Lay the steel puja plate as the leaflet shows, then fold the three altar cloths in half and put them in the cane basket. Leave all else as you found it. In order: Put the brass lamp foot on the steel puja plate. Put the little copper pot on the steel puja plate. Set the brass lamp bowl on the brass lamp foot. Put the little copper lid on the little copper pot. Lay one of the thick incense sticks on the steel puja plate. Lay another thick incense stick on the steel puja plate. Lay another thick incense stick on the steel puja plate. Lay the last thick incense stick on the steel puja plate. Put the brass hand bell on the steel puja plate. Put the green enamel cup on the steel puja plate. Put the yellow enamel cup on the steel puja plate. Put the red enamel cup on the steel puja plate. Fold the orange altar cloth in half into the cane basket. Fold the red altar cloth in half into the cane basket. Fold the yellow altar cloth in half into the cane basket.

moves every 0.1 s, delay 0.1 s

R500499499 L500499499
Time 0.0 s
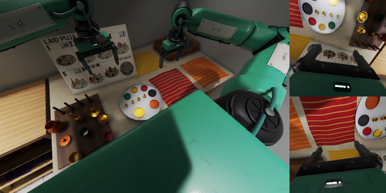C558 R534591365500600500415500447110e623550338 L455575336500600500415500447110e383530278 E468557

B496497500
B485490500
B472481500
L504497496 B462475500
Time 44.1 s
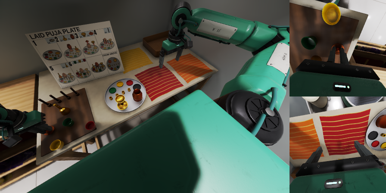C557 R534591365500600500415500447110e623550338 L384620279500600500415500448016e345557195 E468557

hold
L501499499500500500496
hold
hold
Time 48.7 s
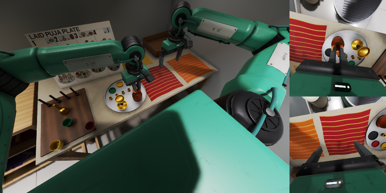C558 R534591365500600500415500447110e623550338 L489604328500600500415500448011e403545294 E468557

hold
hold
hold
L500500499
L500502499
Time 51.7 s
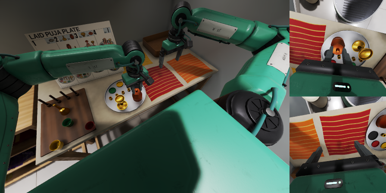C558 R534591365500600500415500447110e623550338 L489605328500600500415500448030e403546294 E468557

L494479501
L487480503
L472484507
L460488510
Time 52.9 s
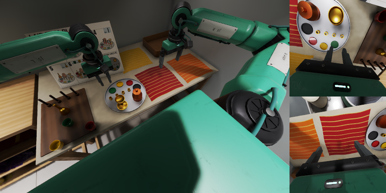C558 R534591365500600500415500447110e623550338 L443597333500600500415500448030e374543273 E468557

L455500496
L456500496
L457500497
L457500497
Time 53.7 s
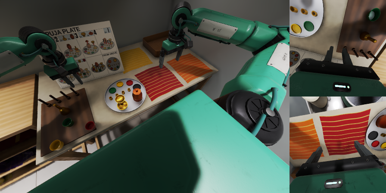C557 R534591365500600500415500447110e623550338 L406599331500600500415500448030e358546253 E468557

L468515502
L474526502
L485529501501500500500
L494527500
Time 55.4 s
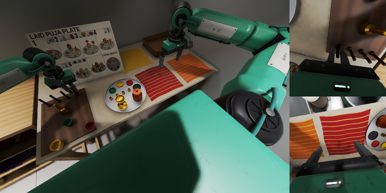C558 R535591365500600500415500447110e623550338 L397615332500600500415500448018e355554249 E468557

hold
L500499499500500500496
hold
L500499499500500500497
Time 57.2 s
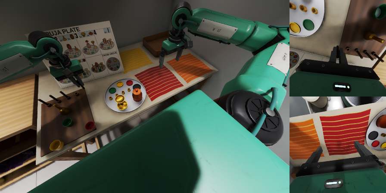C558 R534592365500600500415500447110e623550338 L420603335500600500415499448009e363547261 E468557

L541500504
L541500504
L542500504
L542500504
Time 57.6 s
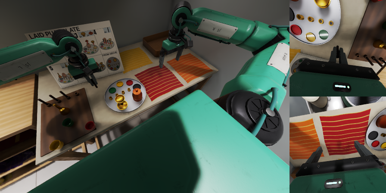C558 R534591365500600500415500447110e623550338 L435603336499600500415499448009e372547272 E468557

L541500504
L540501504
L539501503
L538501503
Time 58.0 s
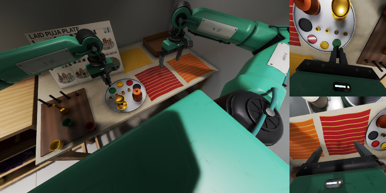C558 R534591365500600500415500447110e623550338 L456603339500600500415499448009e383547282 E468557

L536501503
L534503502
L528507501
L522512501
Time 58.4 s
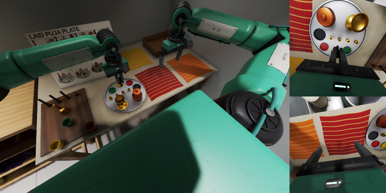C558 R534591365500600500415500447110e623550338 L470605341499600500415499448009e393548289 E468557

L515512500
L509510500
L504505499
hold
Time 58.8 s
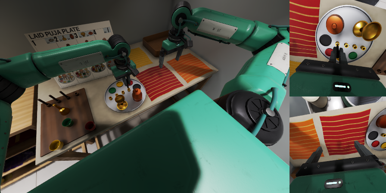C558 R534591365500600500415500447110e623550338 L475610341500600500415500448009e397550291 E468557

hold
hold
hold
L500501499
L500502498
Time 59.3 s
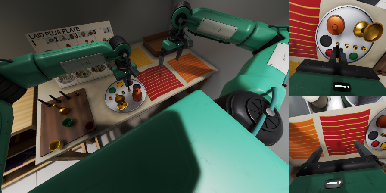C558 R534591365500600500415500447110e623550338 L475610341500600500415500448009e397550291 E468557

L500503498
L500503498
hold
hold
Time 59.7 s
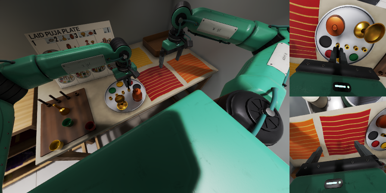C558 R534591365500600500415500447110e623550338 L475611341500600500415500448009e397551291 E468557

hold
L499500499
L499502499
L500502498
L500502498
hold
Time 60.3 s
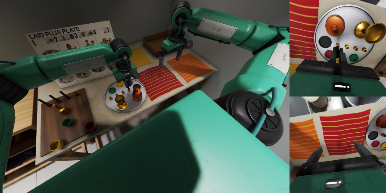C558 R534591365500600500415500447110e623550338 L475613340500600500415500448009e397552291 E468557

hold
hold
L500503499
L500506499
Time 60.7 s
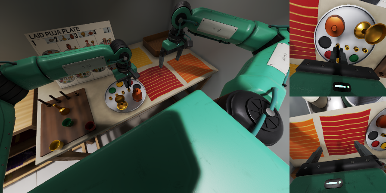C558 R534591365500600500415500447110e623550338 L475614340500600500415500448009e397552291 E468557

L499508499
L499508499
hold
L500502499
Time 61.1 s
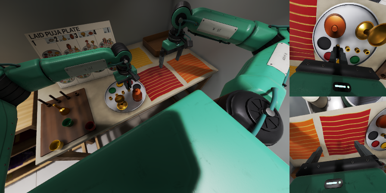C558 R534591365500600500415500447110e623550338 L475616341500600500415500448009e397554292 E468557

hold
hold
L500501499500500500516
L500500499
hold
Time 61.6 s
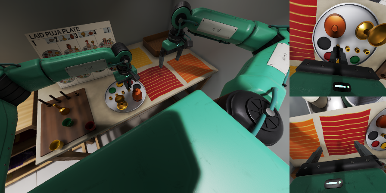C558 R534591365500600500415500447110e623550338 L475616341500600500415500448025e397554292 E468557

hold
hold
hold
hold
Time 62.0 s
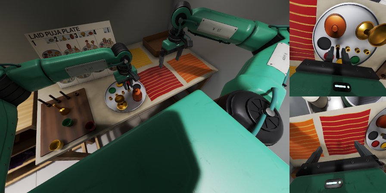C558 R534591365500600500415500447110e623550338 L475616341500600500415500448025e397554292 E468557

L499490498
L499481498
L500474499
L497471499500500500503
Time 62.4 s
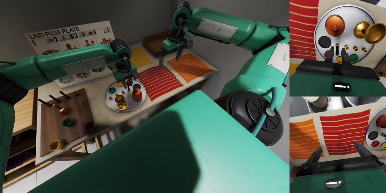C558 R534591365500600500415500447110e623550338 L475608341500600500415500448026e397550291 E468557

L483472500
L468476502
L460485500
L458493498
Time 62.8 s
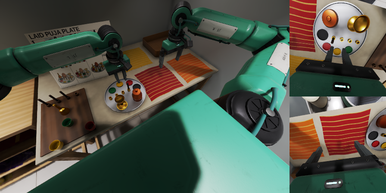C558 R534591365500600500415500447110e623550338 L463600341500600500415500448028e389545286 E468557

L458497496
L457498495
L455499494e473500477
L454499493e473500475
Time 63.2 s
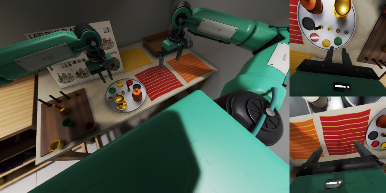C558 R534591365500600500415500447110e623550338 L442600339500600500415500448028e377546276 E468557

L454498493e475501475
L454499492e476502474
L454499491e478501474
L454499490e479501473
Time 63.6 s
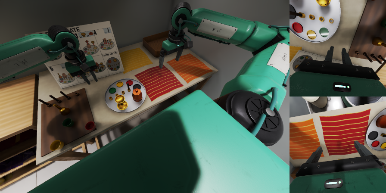C558 R534592365500600500415500447110e623550338 L424600336500600500415500448028e366546265 E468557

L455498490e480501472
L457498489
L458499489
L460499488
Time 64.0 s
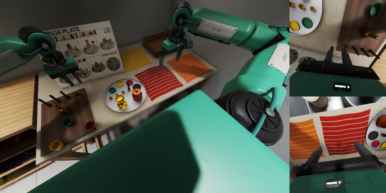C557 R534591365500600500415500447110e623550338 L403599332500600500415500448028e358547253 E468557

L463499487
L465501487
L470512488
L475524489
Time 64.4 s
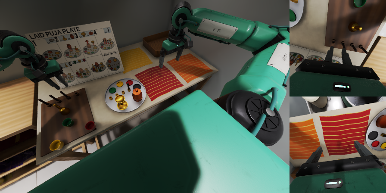C557 R535591365500600500415500447110e623550338 L390601327500600500415500448028e353549243 E468557

L486529493
L495528497501500500500
L500522499
L501516499
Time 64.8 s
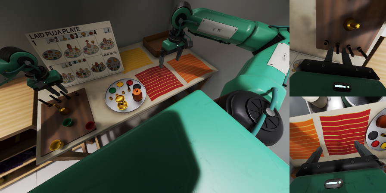C557 R535591365500600500415500447110e623550338 L386613326500600500415500448028e351554240 E468557

L501508499e500501502
hold
hold
hold
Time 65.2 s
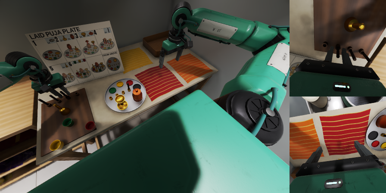C557 R535591365500600500415500447110e623550338 L387615326500600500415500448028e351555240 E468557

L500499499500500500496
L499499499
L499499499500500500496
hold
L500500498500500500496
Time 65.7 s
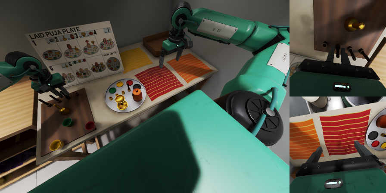C557 R535591365500600500415500447110e623550338 L386615326500600500415500448021e351555240 E468557

hold
L500499499500500500496
hold
L500499499500500500496
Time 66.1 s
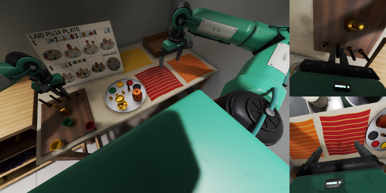C557 R535591365500600500415500447110e623550338 L386615325500600500415500448013e351555240 E468557

hold
L500499499500500500497
hold
hold
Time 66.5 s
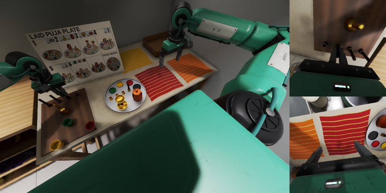C557 R535591365500600500415500447110e623550338 L386615325500600500415500448009e351554240 E468557

hold
L500492499
L500484499
L503478500
L508476501
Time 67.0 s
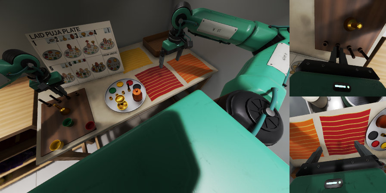C557 R535591365500600500415500447110e623550338 L387610326500600500415500448009e351552240 E468557

L522478506
L535483510
L539490511
L539496509
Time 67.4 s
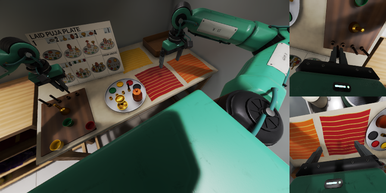C558 R534591365500600500415500447110e623550338 L400603330500600500415500448009e355549249 E468557

L539499507
L540500506e515497525
L541500504
L542500503
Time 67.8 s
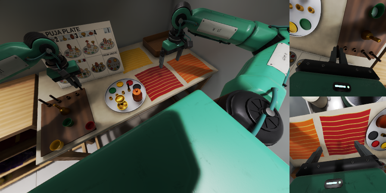C558 R534591365500600500415500447110e623550338 L417603333499600500415499448009e362548259 E468557

L543501503
L543501503
L542501502
L542501501
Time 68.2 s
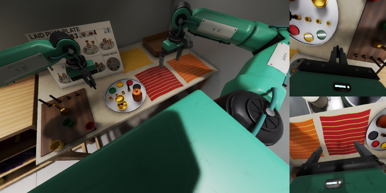C558 R534591365500600500415500447110e623550338 L436603335499600500415499448009e370548270 E468557

L541502500
L540502500
L539502500
L537503500
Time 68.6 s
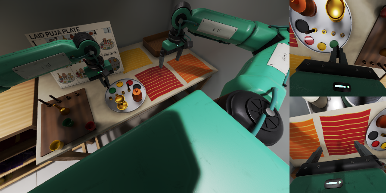C558 R534591365500600500415500447110e623550338 L452604335500600500415500448009e380548280 E468557

L531507499
L524511498
L516511498
L511508499
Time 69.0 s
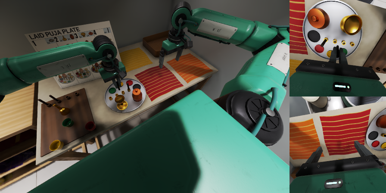C558 R534591365500600500415500447110e623550338 L465609335499600500415499448009e387551285 E468557

L506504499
hold
hold
hold
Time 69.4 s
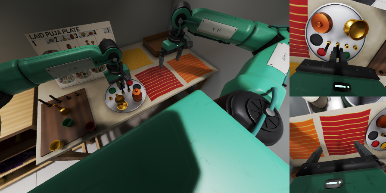C558 R534591365500600500415500447110e623550338 L467610335500600500415500448009e388551286 E468557

hold
L499501499
L499502499
L499502499
L499502499
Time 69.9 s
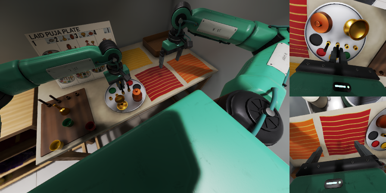C558 R534591365500600500415500447110e623550338 L466611336500600500415500448009e388552286 E468557

hold
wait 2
L500500498
L500502498
L500502499
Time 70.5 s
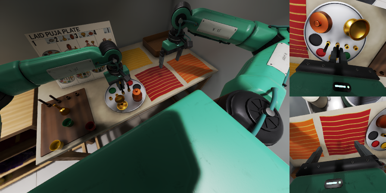C558 R534591365500600500415500447110e623550338 L466612335500600500415500448009e388553286 E468557

L500502499
hold
hold
hold
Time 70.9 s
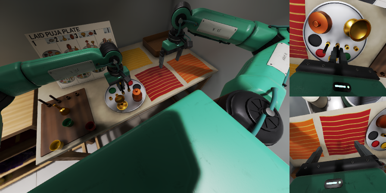C558 R534591365500600500415500447110e623550338 L466613335500600500415500448009e388553286 E468557

L500502499
L500506499e500501500
L500508499
L500507499
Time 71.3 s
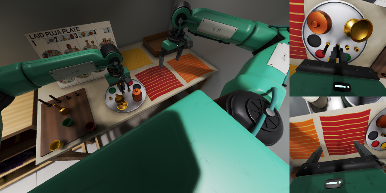C558 R534591365500600500415500447110e623550338 L466615335500600500415500448009e388553286 E468557

L500504498
hold
hold
hold
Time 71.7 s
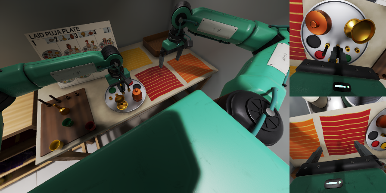C558 R534591365500600500415500447110e623550338 L467616335500600500415500448009e388554286 E468557

L500500499500500500516
L500499499
hold
hold
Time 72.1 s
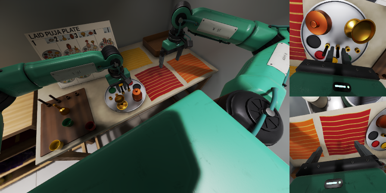C558 R534591365500600500415500447110e623550338 L467616335500600500415500448025e389553286 E468557

hold
hold
L499490499
L499481499
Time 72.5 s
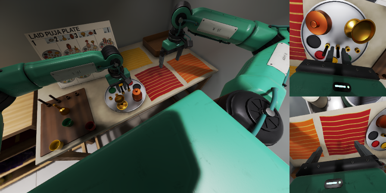C558 R534591365500600500415500447110e623550338 L467614335500600500415500448025e388553286 E468557

L499474498
L497471499500500500503
L482472500
L466476501
